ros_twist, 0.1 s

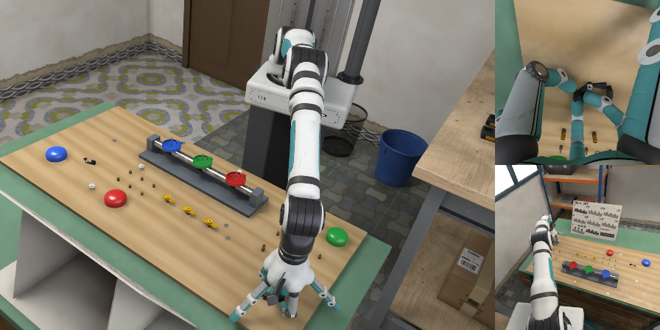R 763 217 11, 0 1 -100, -85 -53 0, 16, tips 0 -16 132, 113 -37 129, 10 13 132, -10 13 132, -113 -37 129. Base. Camera 1397 268 812, -78 -21 -58, -34 93 12

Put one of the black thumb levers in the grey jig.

twist: {linear: {x: -0.008, y: -0.003, z: 0.027}, angular: {x: 0.00, y: 0.00, z: 0.00}}
gripper: {position: 0.016}
thumb: {thumb_x: 0.000, thumb_y: 0.000, thumb_z: 0.000}
index: {index_x: 0.000, index_y: 0.000, index_z: 0.000}
middle: {middle_x: 0.000, middle_y: 0.000, middle_z: 0.000}
ring: {ring_x: 0.000, ring_y: 0.000, ring_z: 0.000}
little: {little_x: 0.000, little_y: 0.000, little_z: 0.000}
cmd_vel: {linear: {x: 0.000, y: 0.000}, angular: {z: 0.00}}
